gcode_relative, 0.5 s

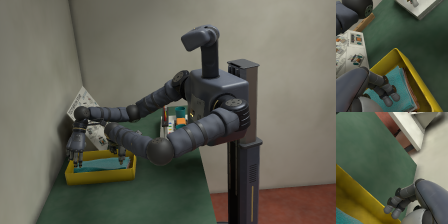R 628 -194 98, 19 -9 -98, 35 94 -2, 19, tips 15 30 124, 24 64 125, 6 64 125, -10 40 66, -21 40 59. L 449 -124 98, 6 -3 -100, 35 94 -1, 20, tips 15 -30 124, 24 -65 125, 6 -64 125, -10 -41 66, -21 -39 60. Base. Camera 745 1304 906, -33 -86 -38, -92 38 -7

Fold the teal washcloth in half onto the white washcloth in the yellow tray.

T1 G91 G1 X-0.4 Y3.3 Z12.1 A0.6 B-0.6 C0.4 S19.7
T2 G91 G1 X-0.5 Y3.1 Z11.9 A0.4 B-0.4 C0.0 S19.9
